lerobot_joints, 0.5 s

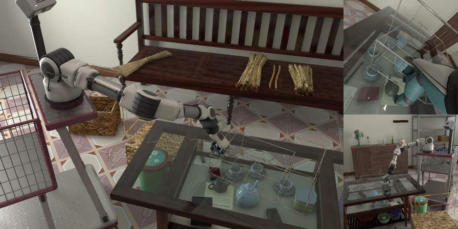R joints 57 101 64 70 57 -59 -89, 909 -433 41, -9 15 -98, 50 -85 -17, 10, tips 15 17 124, 20 44 63, 5 40 63, -8 25 67. Camera 92 -1503 1155, 38 74 -55, 89 -46 -1
{"j1.pos": 56.7, "j2.pos": 100.7, "j3.pos": 64.1, "j4.pos": 69.8, "j5.pos": 57.1, "j6.pos": -59.2, "j7.pos": -89.0, "grip.pos": 10, "thumb_x.pos": 15.0, "thumb_y.pos": 17.0, "thumb_z.pos": 124.0, "index_x.pos": 19.6, "index_y.pos": 43.7, "index_z.pos": 63.3, "middle_x.pos": 5.4, "middle_y.pos": 40.3, "middle_z.pos": 62.9, "ring_x.pos": -7.7, "ring_y.pos": 24.6, "ring_z.pos": 66.9}

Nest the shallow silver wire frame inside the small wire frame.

{"j1.pos": 56.4, "j2.pos": 101.2, "j3.pos": 63.7, "j4.pos": 69.0, "j5.pos": 56.6, "j6.pos": -58.5, "j7.pos": -88.7, "grip.pos": 11, "thumb_x.pos": 14.9, "thumb_y.pos": 16.9, "thumb_z.pos": 124.0, "index_x.pos": 19.7, "index_y.pos": 44.7, "index_z.pos": 60.5, "middle_x.pos": 5.4, "middle_y.pos": 40.6, "middle_z.pos": 62.5, "ring_x.pos": -7.6, "ring_y.pos": 24.0, "ring_z.pos": 66.9}
